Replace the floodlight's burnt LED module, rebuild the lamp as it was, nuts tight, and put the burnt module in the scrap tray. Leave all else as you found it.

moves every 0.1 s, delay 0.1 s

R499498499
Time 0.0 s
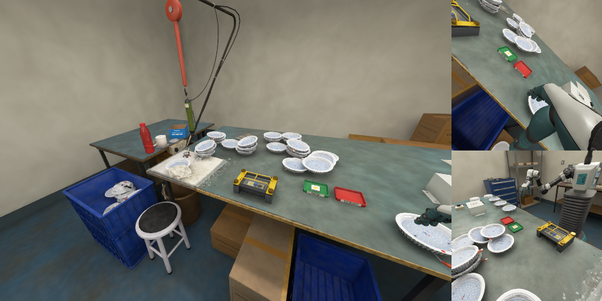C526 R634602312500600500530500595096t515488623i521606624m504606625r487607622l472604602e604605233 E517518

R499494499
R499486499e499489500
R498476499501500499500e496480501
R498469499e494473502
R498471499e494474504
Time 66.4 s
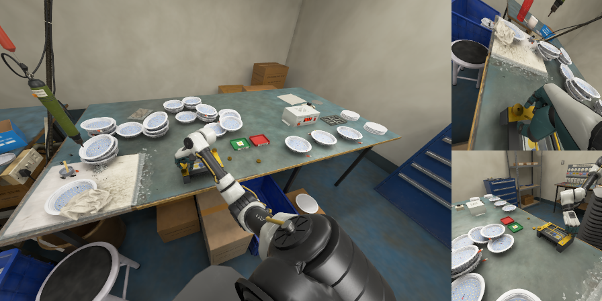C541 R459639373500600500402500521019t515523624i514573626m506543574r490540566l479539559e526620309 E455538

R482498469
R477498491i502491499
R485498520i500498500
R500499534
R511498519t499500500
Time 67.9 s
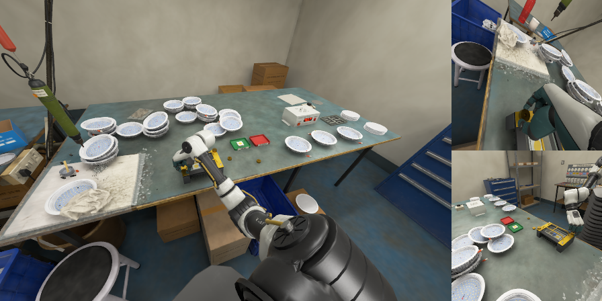C541 R456639371500600500402500521011t515528624i516564625m506544571r490540563l479539557e522621308 E455538

R501495499m500500497r500500497l500500498
R501495499m500500497r500500497l500500498
hold
Rm500500497r500501498l500501498
hold
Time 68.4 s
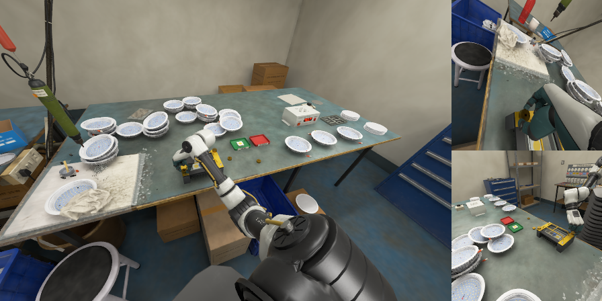C541 R456638371500600500402500521010t516529623i515564625m507544567r491540559l479539553e522621309 E455538

Rt501512497m500500497l500501499
Rm500501498r499501499l500501499
hold
R499492498
R498484497r500501499l500501499
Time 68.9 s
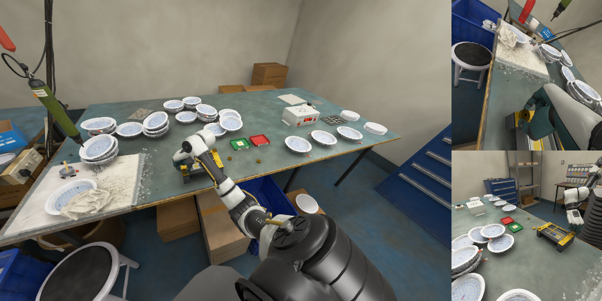C541 R456637370500600500402500521011t515528624i515564625m507545563r490541557l478541551e522621309 E455538

R492481492500501500500
R482487484500503500500
R476501479500504500500
R476515480500504500500
R483529485500503499500
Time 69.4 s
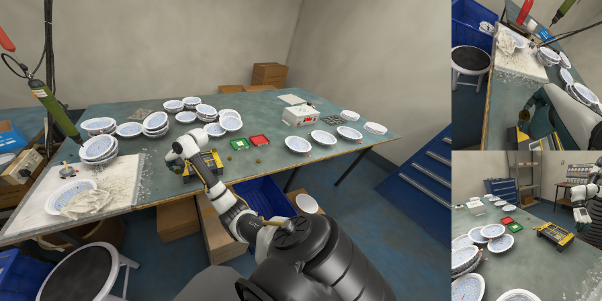C541 R447637363500600500403500526011t515528624i515563625m507545563r490542556l478542551e512623303 E455538

R489541490
R494542494501501500500
R497536496
R499523498
R500513498
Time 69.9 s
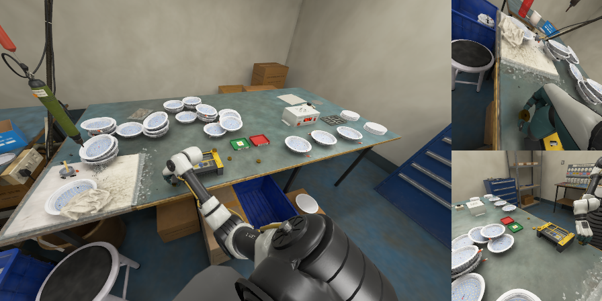C541 R444655361500600500404500527011t515528624i515563625m507545563r490542556l478542551e511628294 E455538

R500505499t500507499i501492498
Rt501500500i500499500
Rt500498500i500502500
Rt500496500i500504500
Ri500504500
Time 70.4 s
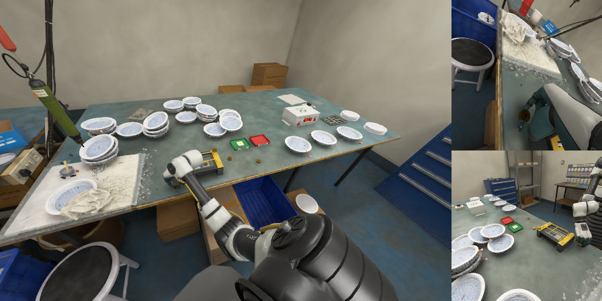C541 R444656361500600500404500527015t516525624i515566625m507545563r490542556l478542551e511628294 E455538

hold
Ri500503500m500499505r500500503l500498504
Ri500503500m500498507r500499504l500499503
Rm500498508r500498507l501498506
Rm500500506l501499503
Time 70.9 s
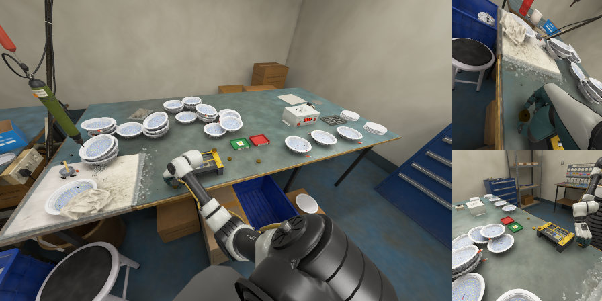C541 R444656361500600500404500527019t515523624i515571625m507543570r490541560l478540554e511628294 E455538

Rt500499500r500500504l500500502
Rr500500502l500500502
Rm500500501r500500502
Rr500500502
Rl500500502
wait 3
R499498499
hold
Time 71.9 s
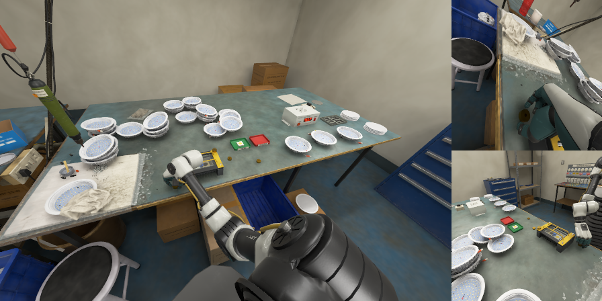C541 R444656361500600500404500527020t515522624i515571625m507543574r490540566l478540560e511628294 E455538

hold
hold
R501484499
R502469501
R506454506
R513450512i500499500
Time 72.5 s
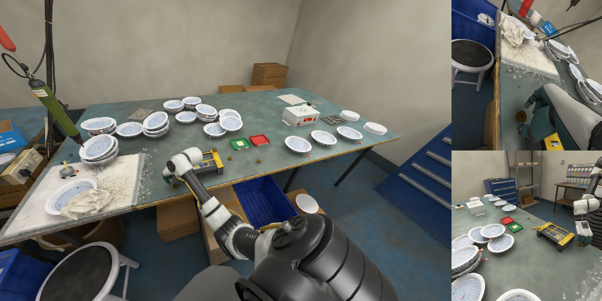C541 R445648362500600500404500527020t515522624i515571625m507543574r490540566l478540560e511626297 E455538

R522453521500501500500t500505499i500495499r500500499l501500499
R529461529499503500500t500500501i500499500r499500500l501500500
R535472536499505500500t500506499i501494499r500500499l501500499
R538483538500506500500t500498500i500501500r500500501l500500501
R540491540500507500500t500499500
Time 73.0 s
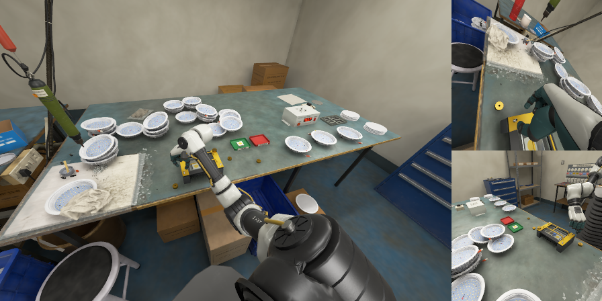C541 R458630376500600500405500532015t515525624i516567625m507543574r490540565l479540559e524617314 E455538

R541495541500506500500i499503501
R540497541500506500500
R540498540501506500500
R541499541501507500500
R540501540501507500500
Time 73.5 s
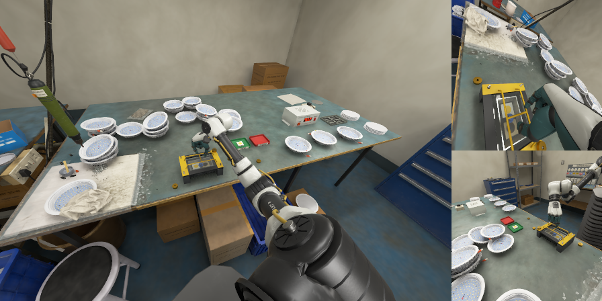C541 R478629397500600500409500542018t515523624i515570626m507543574r490540567l479539560e538606324 E455538

R535502535500505500500
R527503527
R517504516
R508504506501500500500
R503501501
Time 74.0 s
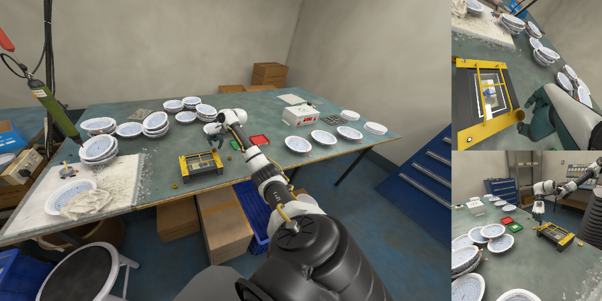C541 R492631411500600499412500547018t515523624i515570626m507543574r490540567l479539560e540600328 E455538

hold
hold
hold
hold
R494504501500501500500
R490511503
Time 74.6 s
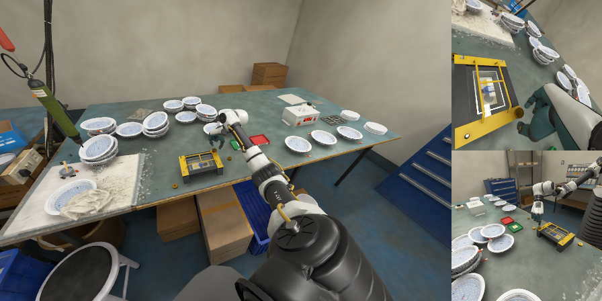C541 R492632412500600500412500547018t515523624i515570626m507543574r490540567l479539560e539600328 E455538

R491517502
R498517501
R511510502501501500500
R518503503
R511498498501500500500
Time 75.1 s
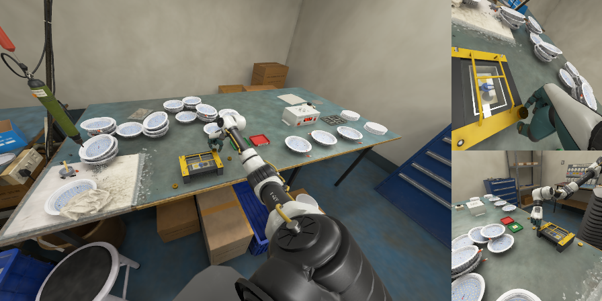C541 R494639414500600500413500549020t515523624i514573626m507543574r490540567l479539560e538601328 E455538

R497498488
R490498480i501495499
R489498478i502493499
R484498491i502491498
R477498506i501493499
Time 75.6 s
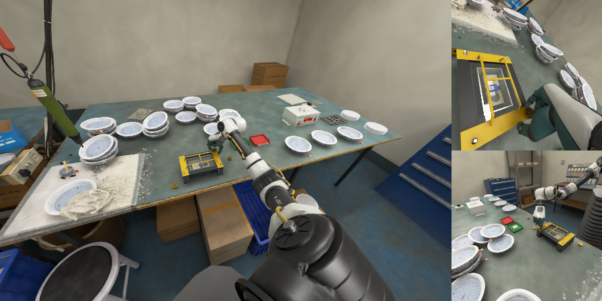C541 R490639409500600501412500548018t515523624i515569625m507543574r490540567l479539560e540604325 E455538

R484498514i500499500
R500498516i499502501
R511498518t499501500
R512498518t494503500
R519498507t493506500
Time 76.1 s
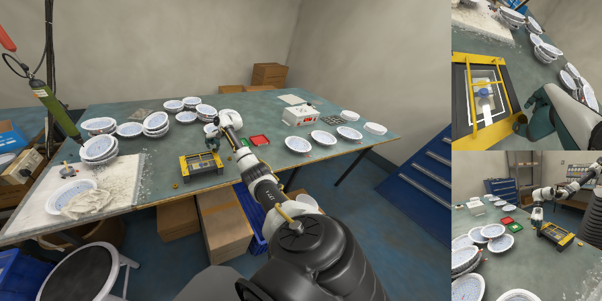C541 R489639418500600500412500548022t517519625i515569626m507543574r490540567l479540560e530598331 E455538

R524497493t492510499
R515498482t497504499
R498496480t499500500
R489497478
R488498478i502494499
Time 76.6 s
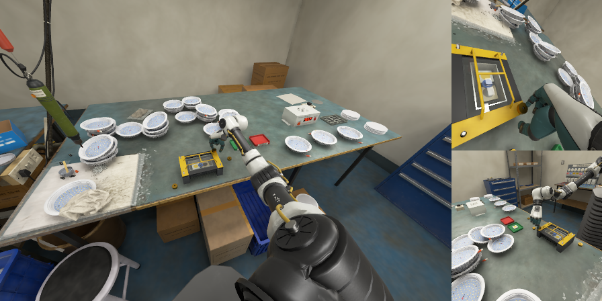C541 R492639409500600501412500548020t514524625i514575626m507543574r490540567l479540560e540603326 E455538

R483499489t501499500i502492499
R477499505i501494499
R487499522i500499500
R507498532i499501500
R524497521
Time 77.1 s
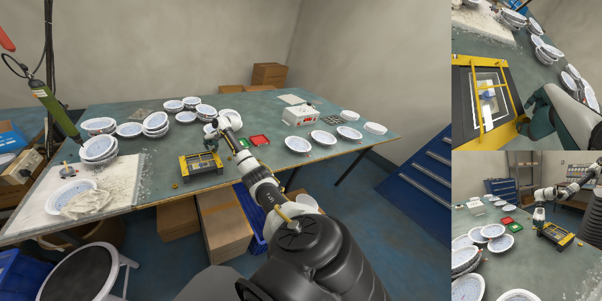C541 R487639415500600499412501548024t524516625i515569625m507543574r490540567l479540560e530599330 E455538

R531497502t491508499i500501500
R516499478t495507499
R494497463t499502499
R475497472
R470498493t501499500i502491499
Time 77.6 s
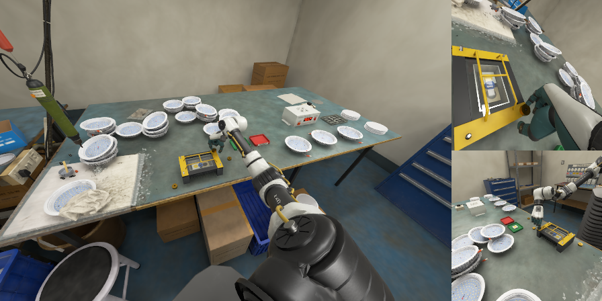C541 R490639408500600501412500548018t514524624i515572626m507543574r490540567l479540560e540605324 E455538

R484497519
R504499533i500499500
R523499525
R531497507t494506500
R520498482t494509499
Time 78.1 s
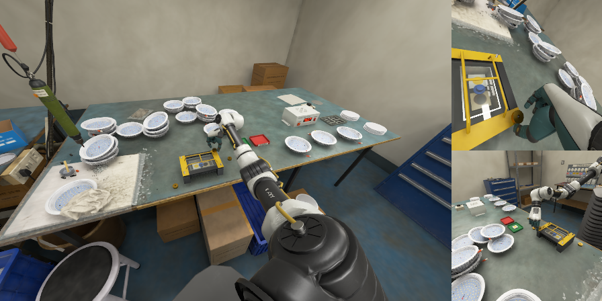C541 R494639416500600500412500548019t517523625i515570625m507543574r490540567l479540560e533598330 E455538

R498497463t498503500
R478497468t498500500
R470499488t500499500
R481498514
R501498531
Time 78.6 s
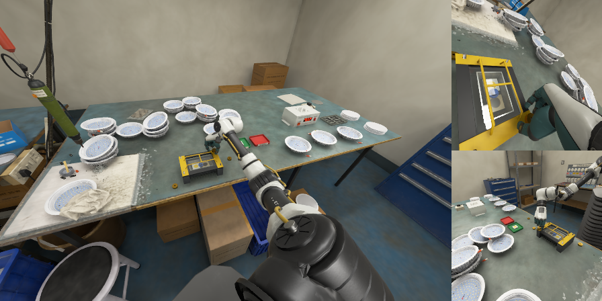C541 R486639412500600500412500548019t517523625i515570625m507543574r490540567l479540560e534603327 E455538

R519498528
R529497511
R521498488t494508499
R501498467t499502500
R481497466
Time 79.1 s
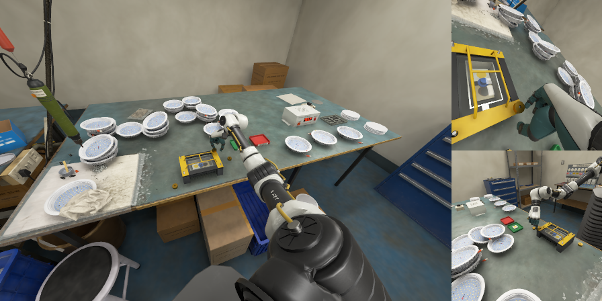C541 R492639410500600501412499548021t514524624i514577626m507543574r490540567l479540560e540602326 E455538

R471499483
R479497509i501494500
R497498528i500499500
R516498531
R528498515t495503499
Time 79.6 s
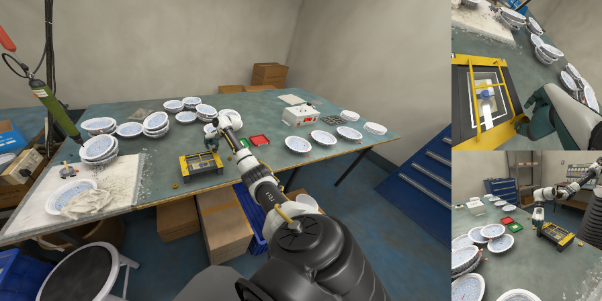C541 R489639416500600499412500548025t522516625i515569626m507543574r490540567l479540560e531599330 E455538

R524497494t493509499
R506499470t498503499
R485497464t500501500
R473498478
R476498503i501493499
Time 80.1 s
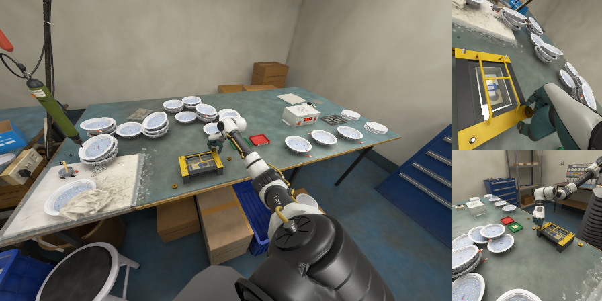C541 R487639409500600501412500548018t515524624i515571626m507543574r490540567l479540560e539605325 E455538

R493498526i500498500
R512499533
R526497519
R527497499t493507499
R510499474t497504499
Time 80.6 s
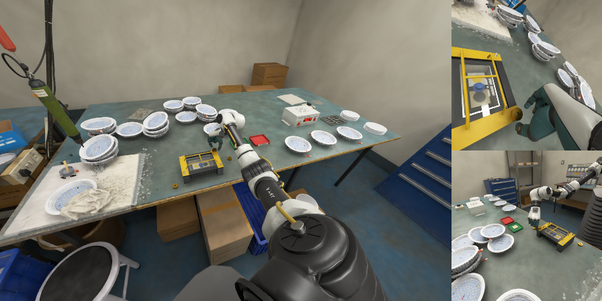C541 R495639415500600500412500548018t516523624i515570626m507543574r490540567l479540560e535598329 E455538

R489497463t499501500
R474497475
R474498497i502492499
R490498522i500498500
R509499533
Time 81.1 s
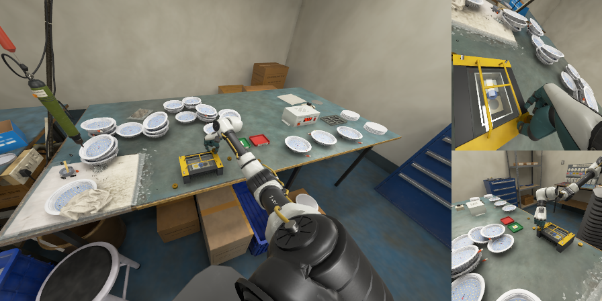C541 R486639412500600500412500548018t516523625i515569626m507543574r490540567l479540560e533602328 E455538

R524498522
R528497503t494506499
R513499478t496505499
R493497463t499501500
R477497472
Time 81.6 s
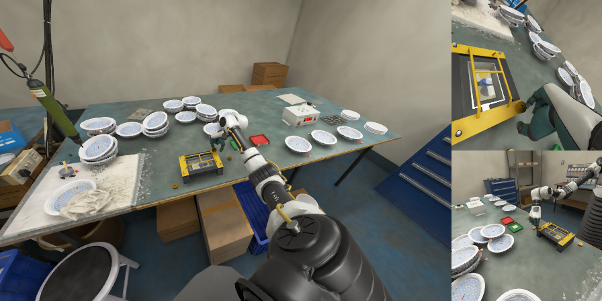C541 R492639411500600501412499548021t515524624i513577627m507543574r490540567l479540560e540603325 E455538

R472498492i502492499
R485497518
R504499533i500500499
R515499529
R511497517t494505499
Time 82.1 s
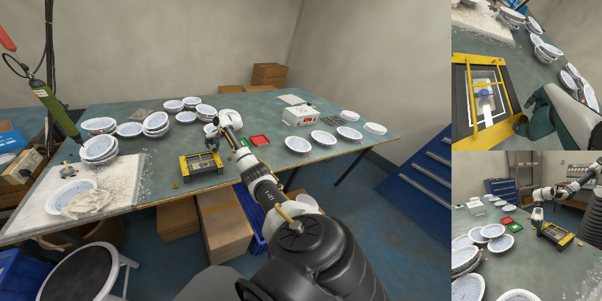C541 R490639419500600500412500548022t517520625i515570625m507543574r490540567l479540560e529597331 E455538

Rt495509498
Rt499503499
Rt499501500
Rt500499500
R501498499
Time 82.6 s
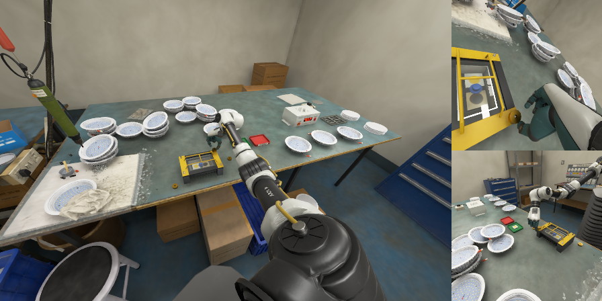C541 R490639419500600500412500548017t515524624i515570625m507543574r490540567l479540560e529596331 E455538

R501498498
hold
hold
hold
R513497492
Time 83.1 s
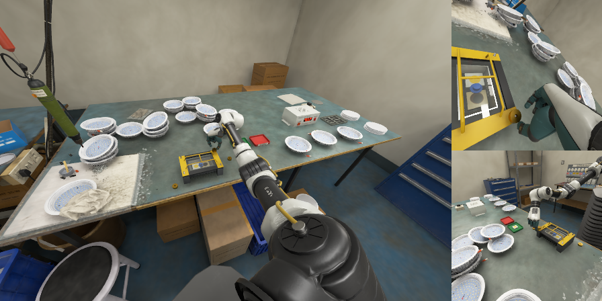C541 R490639418500600500412500548018t515524624i515570625m507543574r490540567l479540560e529596331 E455538

R521497484
R511498471
R489498464
R474500476i501496500
R473499498i502489500
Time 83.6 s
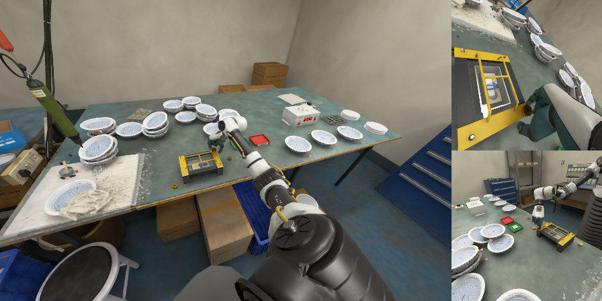C541 R488639408500600501412500548018t515524624i515571625m507543574r490540567l479540560e541605325 E455538

R488497522i500497500
R508498533i500499500
R524498521
R529498503t494507500
R514499478t497505500
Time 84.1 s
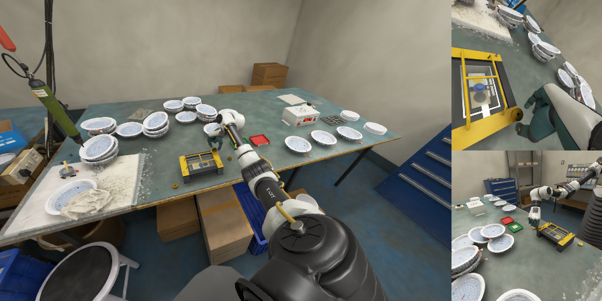C541 R494639417500600500412500548019t515523624i515569625m507543574r490540567l479540560e535598330 E455538

R493497463t499501500
R476497472
R471499491i502490499
R485497518t501500500
R505499533i500499500
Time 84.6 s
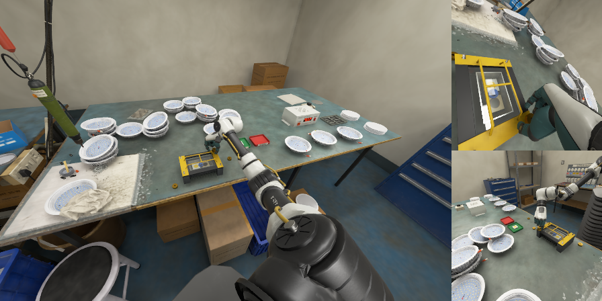C541 R487639413500600500412500548019t518522625i515569625m507543574r490540567l479540560e534603327 E455538

R522498526
R529497506i500501500
R517498482t496506499
R497498464t499501500
R479497469
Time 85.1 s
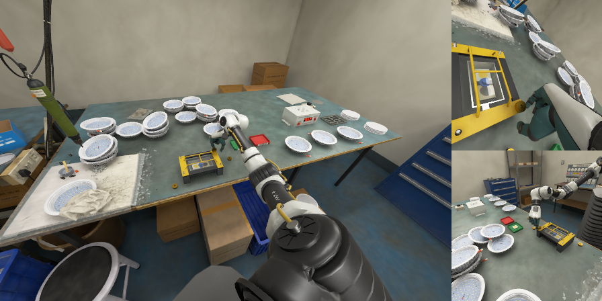C541 R492639409500600501412499548021t515524624i514578626m507543574r490540567l479540560e541602326 E455538

R471499487i502491499
R482497514
R501499531
R519499529
R528498511t494504499
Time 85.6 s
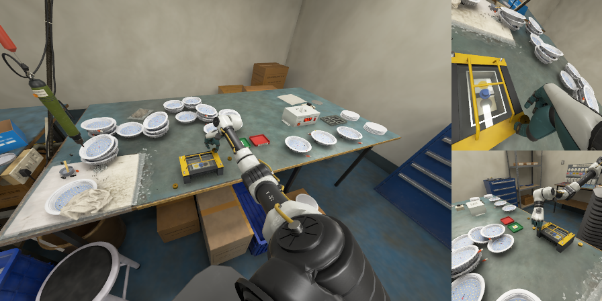C541 R490639417500600500412500548023t519518625i515570625m507543574r490540567l479540560e531598331 E455538

R520498488t495507499
R500497467t499502499
R482497466
R473499482t501499500
R481497508i501494500
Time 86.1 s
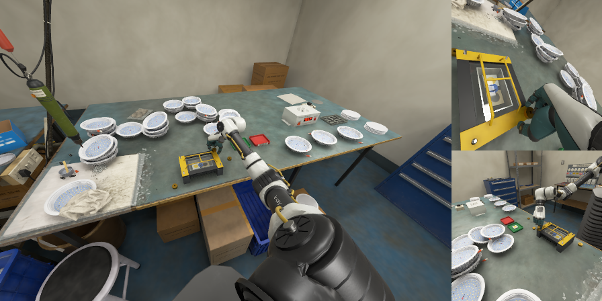C541 R488639408500600501412500548018t515524624i515571625m507543574r490540567l479540560e539605325 E455538

R498498528i500499500
R516498530
R526498515t496503500
R521498493t495507499
R504498470t499502500
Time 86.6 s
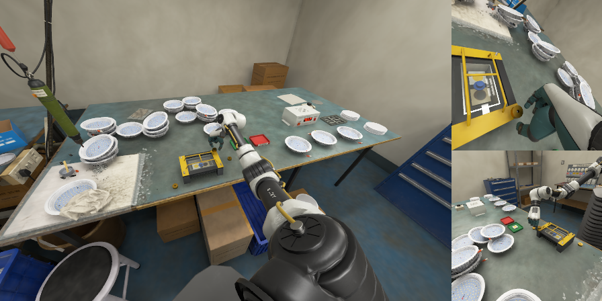C541 R494639414500600500412500548017t514524624i515570625m507543574r490540567l479540560e536599329 E455538

R485497464
R474498478
R478498502i502492499
R494498525i500498500
R513499532
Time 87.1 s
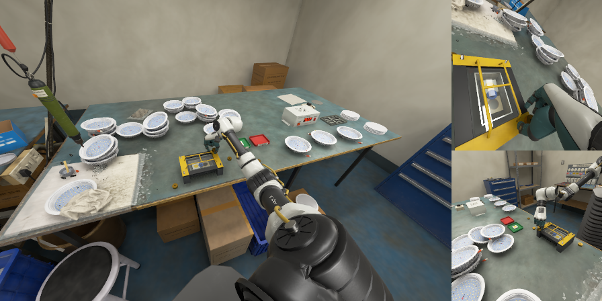C541 R488639414500600500412500548022t518519625i515569625m507543574r490540567l479540560e533602328 E455538

R525498519
R523498497
R508498474
R488496463
R476498475i501498500
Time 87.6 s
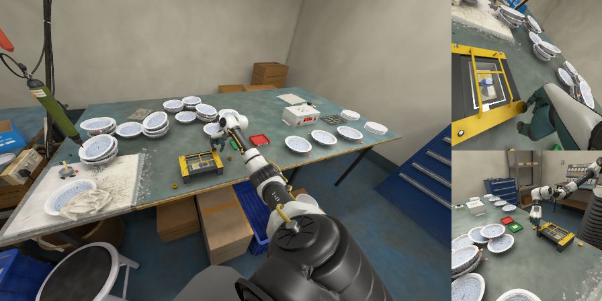C541 R492639410500600501412499548021t515523625i514576626m507543574r490540567l479540560e541603325 E455538

R477499498i501493499
R491498522i500498500
R508498532
R514497517
R508496493t498506499i500501500
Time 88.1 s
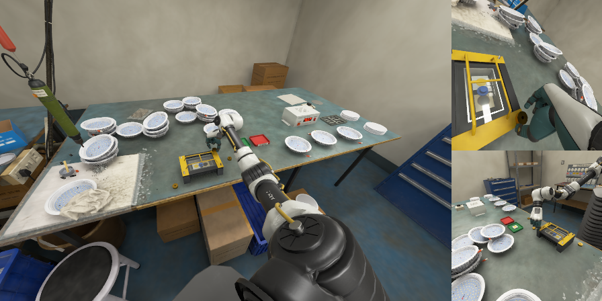C541 R490639416500600500412500548019t515523625i515570626m507543574r490540567l479540560e531598330 E455538

R503497481
Rt500501500
hold
Rt500503500i500496500
Ri500495500
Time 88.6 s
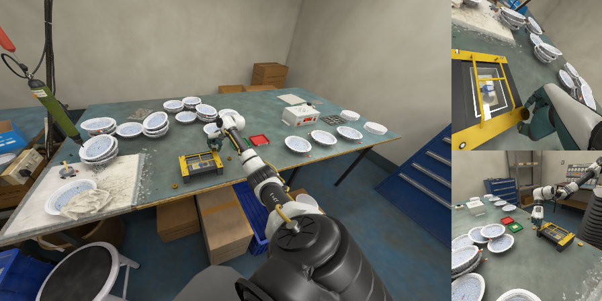C541 R490639413500600500412500548016t515525624i515569626m507543574r490540567l479540560e536602327 E455538

Rt501507499i501493499r500500499l500500499
Rt500505500i500494500
Rt500499500i500499500
Rt500505499i500492498
Rt501512496i502486495m500500497r500500497l501500498
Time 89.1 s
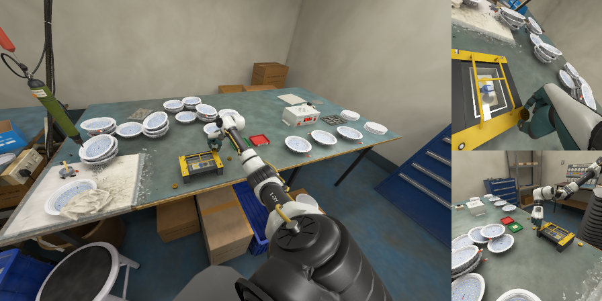C541 R490638413500600500412500548011t515528624i515566626m507543574r490540566l478540559e536602327 E455538

Rt502517495i503482494
Rm500500497r500500497l501500497
R500496498m500500497r500500497
R500494498m500500497l500500498
Rm500500497r500500497l500500498
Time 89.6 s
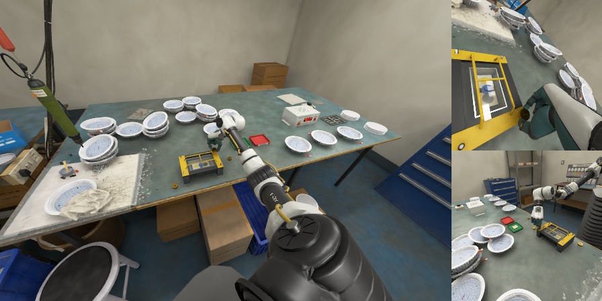C541 R490638413500600500412500548010t515529624i516565625m507543568r490540561l479540555e536602327 E455538

Rm500500497l500500498
R500497498m500500497r500501497l500501498
hold
Rm500500497r500501498l500501498
hold
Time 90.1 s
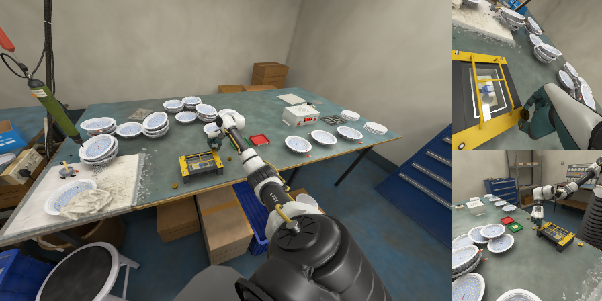C541 R490638412500600500412500548010t515529624i516565625m507543565r490541558l478541553e537601327 E455538

Rm500501498r500501498l500501498
R501493499
R502483500
R503476501500501500500m500501500r499502499
R505481503500504500500
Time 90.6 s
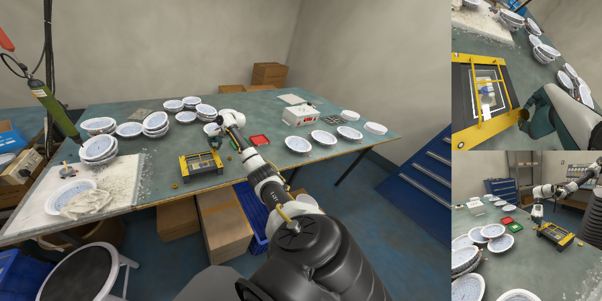C541 R491633413500600500412500548011t515529624i516565625m507544563r490542556l478542551e537600329 E455538

R508492506500509500500
R511502509500515500500
R512509510500519500500
R512516510500520500500
R511523509500518500500
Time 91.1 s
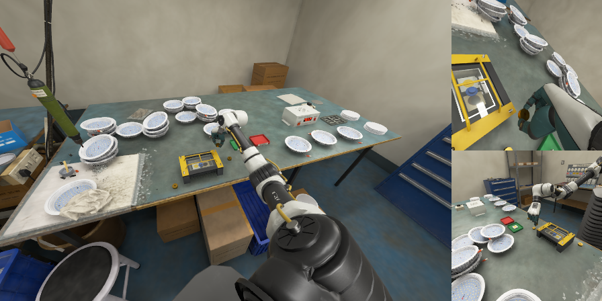C541 R496635418500600500427500569011t515529624i516565625m507545563r490543555l478542551e538601328 E455538

R509530508500513500500
R507534506501507499500
R504537503
R503532501
R501522499
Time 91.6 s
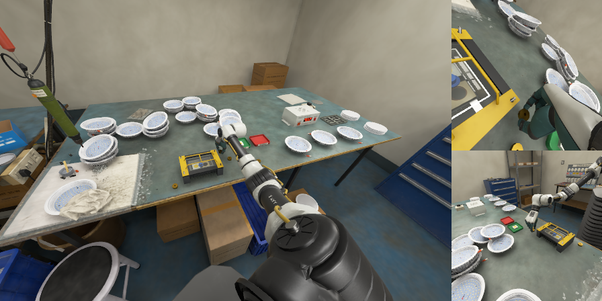C541 R499653421500600500436500577011t515529624i516565625m507545563r490543555l478542551e534604326 E455538

R500510499t501510497i501490497
R500502498t500502500i500498500
Rt500498500i500502500
Rt500496500i500504500
Rt500496500i500504500
